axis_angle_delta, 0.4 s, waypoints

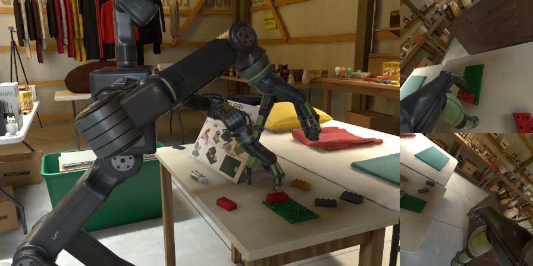R 377 -399 309, 0 0 -100, 100 0 0, 96, tips 15 -12 123, 21 106 124, 4 106 125, -13 107 122, -28 104 102. L 425 -74 68, 0 0 -100, -82 58 1, 73, tips 15 -2 124, 23 -91 125, 7 -91 125, -10 -41 65, -22 -39 59. Base. Camera 131 -1120 496, 9 97 -23, 99 -10 -3

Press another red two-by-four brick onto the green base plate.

right position: 0.0 0.0 0.0; rotation: -0.97 0.24 0.05 0.1
left position: -3.1 -0.1 0.1; rotation: -0.01 0.01 -1.00 30.6; gripper: 7.4; thumb: 0.0 0.1 0.0; index: 0.0 0.0 0.0; middle: 0.0 0.0 0.0; ring: 0.0 0.0 -0.1; little: 0.0 0.0 0.0
base: 0.0 0.0 0.0
